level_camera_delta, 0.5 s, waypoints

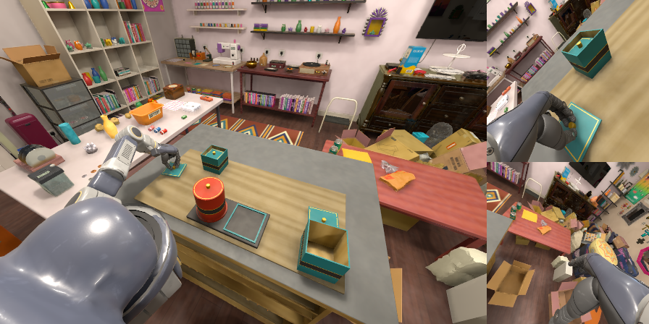R 634 205 109, 0 100 0, 76 0 64, 96, tips 15 -12 123, 21 106 124, 4 106 125, -13 107 122, -28 104 102. L -324 551 626, 0 100 0, -63 0 -78, 8, tips 15 -31 124, 24 -55 126, 7 -53 125, -10 -40 66, -22 -39 60. Base. Head 36 40. Camera 587, 0 64 76, 100 0 0

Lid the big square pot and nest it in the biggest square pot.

R500500500500500500500 L550430510500500500492t501490498i500503500m499505499r500500497l501500497 B500500500 E499500
